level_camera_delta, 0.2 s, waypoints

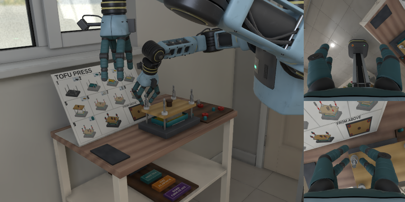R -43 353 1134, -20 92 33, 85 0 52, 24, tips 19 -20 131, 19 20 131, -19 21 131, -19 -21 131. L -89 142 705, 0 100 0, 10 0 99, 112, tips 19 66 131, 19 -66 131, -19 -66 131, -19 66 131. Base. Camera 489, -1 31 95, 100 3 0

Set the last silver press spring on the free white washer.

R500498500500500500502t500500500i500501500m500500500r500500500 L500500500 B500500500
